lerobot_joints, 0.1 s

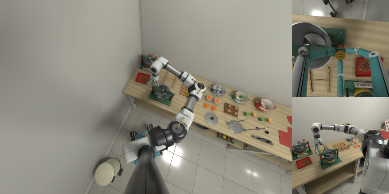R joints 76 57 -69 96 -97 100 -164, 518 -270 991, 0 0 -100, 93 37 0, 34, tips 0 -23 200, 20 12 200, -20 12 200. Torso joints 390. Camera 49 -29 1892, 38 -13 -92, -32 -95 0
{"j1.pos": 76.2, "j2.pos": 56.6, "j3.pos": -68.5, "j4.pos": 96.4, "j5.pos": -97.5, "j6.pos": 99.7, "j7.pos": -164.1, "grip.pos": 19, "thumb_x.pos": 0.0, "thumb_y.pos": -23.1, "thumb_z.pos": 199.6, "index_x.pos": 20.1, "index_y.pos": 11.6, "index_z.pos": 199.6, "middle_x.pos": -20.5, "middle_y.pos": 11.9, "middle_z.pos": 200.0, "t1.pos": 390.4}

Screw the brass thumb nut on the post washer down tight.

{"j1.pos": 76.2, "j2.pos": 56.6, "j3.pos": -68.5, "j4.pos": 96.5, "j5.pos": -97.4, "j6.pos": 99.7, "j7.pos": -164.0, "grip.pos": 17, "thumb_x.pos": 0.0, "thumb_y.pos": -20.1, "thumb_z.pos": 199.6, "index_x.pos": 17.1, "index_y.pos": 9.6, "index_z.pos": 199.6, "middle_x.pos": -17.5, "middle_y.pos": 9.9, "middle_z.pos": 200.0, "t1.pos": 390.4}
